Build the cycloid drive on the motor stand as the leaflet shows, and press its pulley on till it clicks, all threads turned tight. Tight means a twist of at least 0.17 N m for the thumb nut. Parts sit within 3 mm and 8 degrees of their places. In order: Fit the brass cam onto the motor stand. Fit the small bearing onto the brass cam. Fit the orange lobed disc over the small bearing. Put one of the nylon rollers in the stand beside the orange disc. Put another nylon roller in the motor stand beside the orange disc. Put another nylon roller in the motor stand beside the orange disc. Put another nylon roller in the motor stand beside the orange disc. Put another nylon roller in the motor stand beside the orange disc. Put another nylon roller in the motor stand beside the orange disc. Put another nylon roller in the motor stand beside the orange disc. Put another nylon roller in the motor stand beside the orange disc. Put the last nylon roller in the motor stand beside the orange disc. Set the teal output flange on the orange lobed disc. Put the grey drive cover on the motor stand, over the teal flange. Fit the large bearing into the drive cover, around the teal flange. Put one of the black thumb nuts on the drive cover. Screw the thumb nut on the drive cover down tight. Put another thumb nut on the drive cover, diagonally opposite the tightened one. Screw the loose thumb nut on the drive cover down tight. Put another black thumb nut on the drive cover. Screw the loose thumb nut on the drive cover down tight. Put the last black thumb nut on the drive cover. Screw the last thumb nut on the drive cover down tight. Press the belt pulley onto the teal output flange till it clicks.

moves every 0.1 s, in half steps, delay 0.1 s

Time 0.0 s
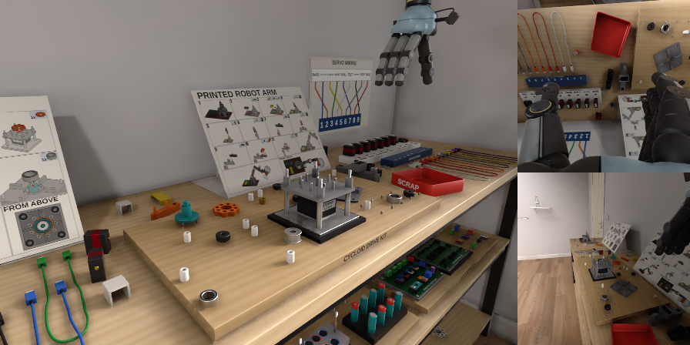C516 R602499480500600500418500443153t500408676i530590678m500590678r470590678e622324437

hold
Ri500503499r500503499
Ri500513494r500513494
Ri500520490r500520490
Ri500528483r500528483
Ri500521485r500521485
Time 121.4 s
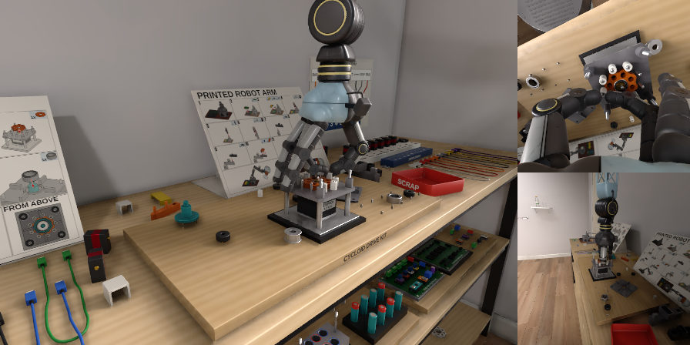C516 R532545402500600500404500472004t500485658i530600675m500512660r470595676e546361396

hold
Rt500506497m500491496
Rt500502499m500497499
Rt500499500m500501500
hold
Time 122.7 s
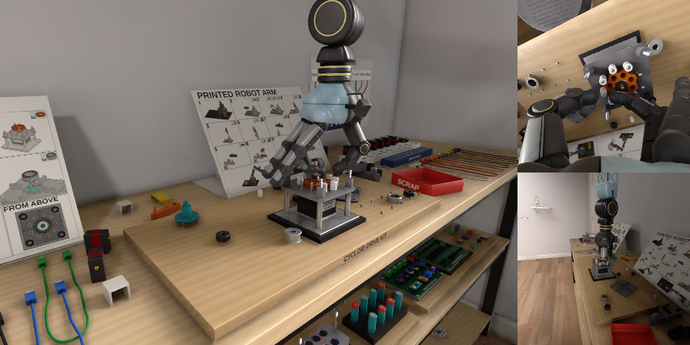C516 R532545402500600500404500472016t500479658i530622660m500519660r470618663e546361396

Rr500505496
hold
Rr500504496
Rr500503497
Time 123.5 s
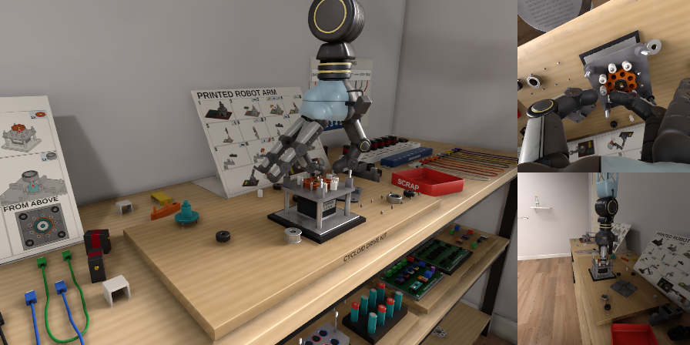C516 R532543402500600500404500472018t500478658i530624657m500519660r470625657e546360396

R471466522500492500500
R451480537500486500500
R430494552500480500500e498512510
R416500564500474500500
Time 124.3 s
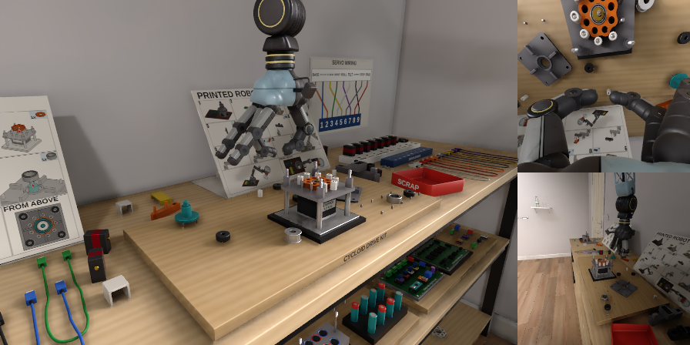C516 R506539421501600500415500447018t500478658i530624657m500519660r470625657e548362400

R448552538501484502500
R470562520
R489560508501496502500
R496544502
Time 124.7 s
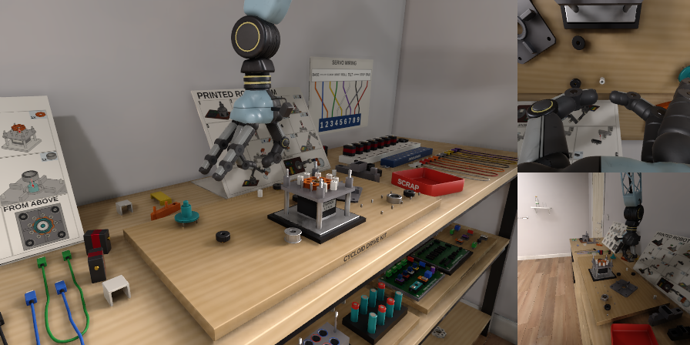C516 R497550429501600500420501440018t500478658i530624657m500519660r470625657e545376406

R500524500
hold
R502502499
hold
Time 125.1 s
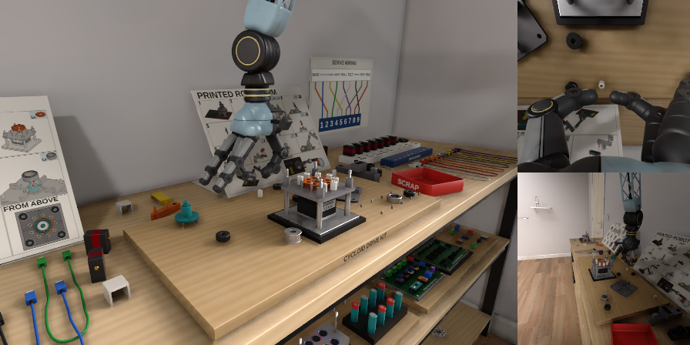C516 R497554429500600500421500439018t500478658i530624657m500519660r470625657e544382407

hold
hold
R501508502
R501518502
R502532504
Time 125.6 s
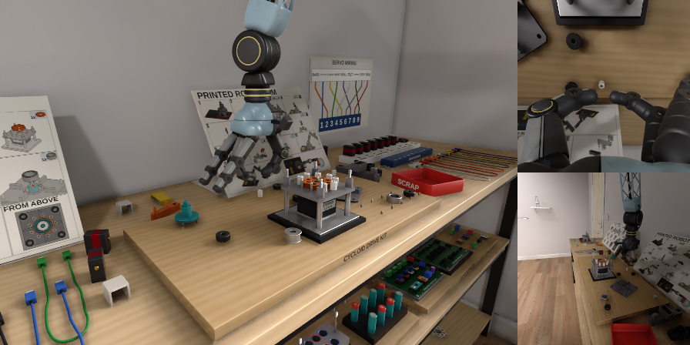C516 R497555429500600500421500439018t500478658i530624657m500519660r470625657e544382407

R502538504
R503536501
R500524500
R502512499
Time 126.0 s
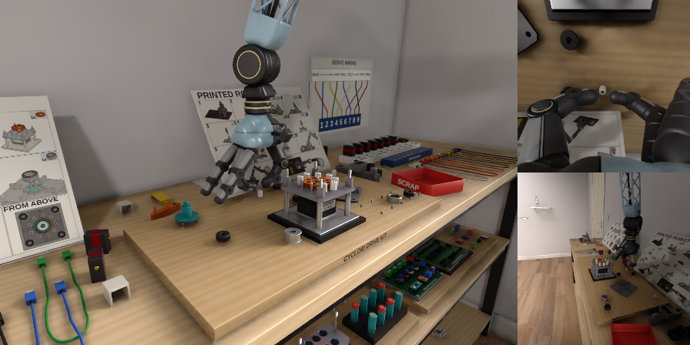C516 R497562429500600500421500439018t500478658i530624657m500519660r470625657e543388408

hold
hold
hold
R500500500t500504500m500497500
Rt500505500m500495500
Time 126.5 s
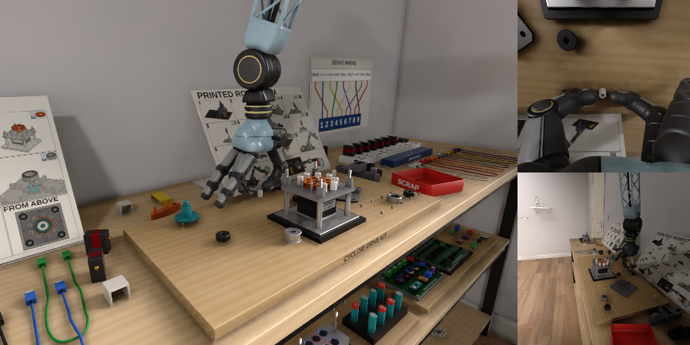C516 R497563429500600500421500439018t500478658i530624657m500519660r470625657e542390408

Rt500505500m500495500
Rt500504500m500495500
Rt500503500m500495500
Rt500503500m500495500
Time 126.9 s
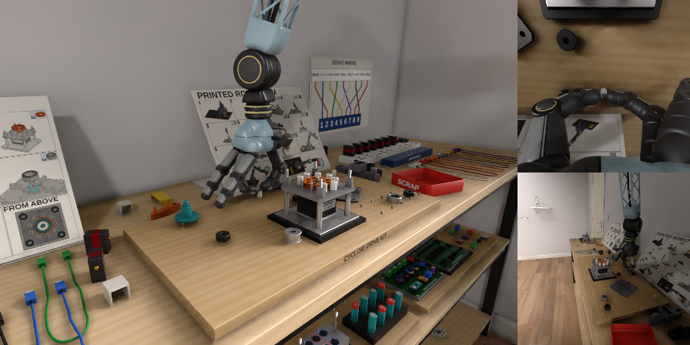C516 R497563429500600500421500439007t500484658i530624657m500514660r470625657e542390408

Rt500500499m500498498r500499501
Rt500501498i500497502m500496497r500495504
Ri500496504r500493506
Rt500503499i500496504m500495499r500492506
Ri500493505m500496499r500493505
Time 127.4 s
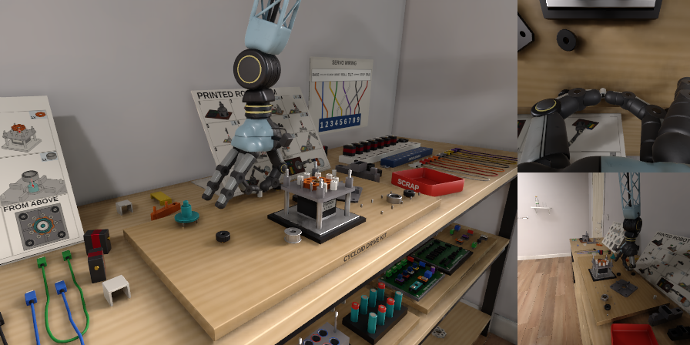C516 R497563429500600500421500439005t500484657i530622660m500512659r470621660e542390408

Rt500504499i500496503r500494504
Rt500504498i500498501m500495498r500495504
R500500500t500505498i500502498m500494497r500495504
R500492500i500502498m500493497r500494504
